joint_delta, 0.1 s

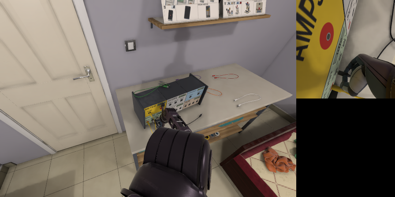R joints -19 28 44 70 51 -62 99, 256 -531 836, 80 24 -55, -45 -37 -82, 0, tips 13 29 90, 16 45 91, 5 38 53, -9 36 47, -18 35 43. Torso joints 837. Base. Head -65 44. Camera 83 -77 1561, 30 -65 -70, -91 -42 0

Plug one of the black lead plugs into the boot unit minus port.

R512499499497484511518501t504517490i504484488r500500500l500500500 B500500500
